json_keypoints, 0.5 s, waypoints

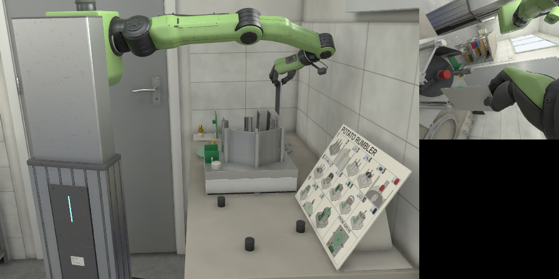R 352 -597 1131, 62 26 -74, -26 96 12, 0, tips 14 40 123, 23 52 125, 6 53 125, -10 43 55. Base. Camera -1105 -669 1360, 93 22 -30, 23 -97 -2
{"arm": {"points": [277.3, -627.8, 1219.8, 354.3, -606.3, 1129.7, 349.1, -587.1, 1132.0], "thumb": [14.4, 40.0, 123.3], "index": [23.1, 52.3, 124.9], "middle": [6.4, 53.4, 124.8], "ring": [-10.0, 42.8, 55.2]}, "base": [0.0, 0.0, 0.000]}

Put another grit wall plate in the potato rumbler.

{"arm": {"points": [251.8, -634.5, 1198.7, 327.4, -611.7, 1107.8, 321.8, -592.6, 1110.2], "thumb": [22.6, 88.1, 88.3], "index": [16.4, 24.6, 108.7], "middle": [3.2, 25.4, 103.8], "ring": [-9.9, 42.0, 55.7]}}
